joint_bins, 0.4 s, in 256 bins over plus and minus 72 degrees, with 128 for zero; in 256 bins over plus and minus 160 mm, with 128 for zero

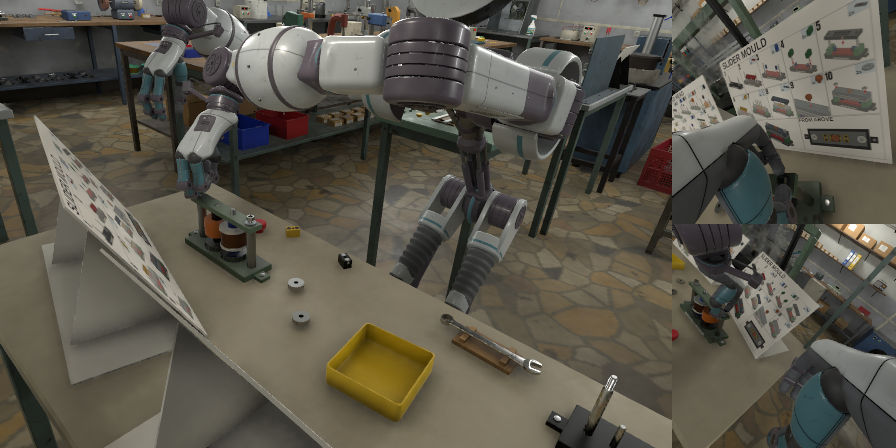R joints 17 78 42 115 90 -81 -1, 575 -531 204, 1 0 -100, 94 35 1, 51, tips 21 22 153, 30 93 155, 6 94 154. L joints 138 -1 -101 93 73 -98 121, 688 -226 112, -1 1 -100, -87 -49 1, 6, tips 24 -39 133, 27 -75 134, 9 -56 81. Torso joints 348. Base. Camera 1152 532 514, -67 -57 -47, -67 74 7

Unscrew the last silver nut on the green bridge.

128 128 128 128 128 128 128 108 128 128 128 128 128 128 128 128 128 123 147 131 142 114 173 58 12 128 128 128 128 127 129 128 129 134 129 128 128 128
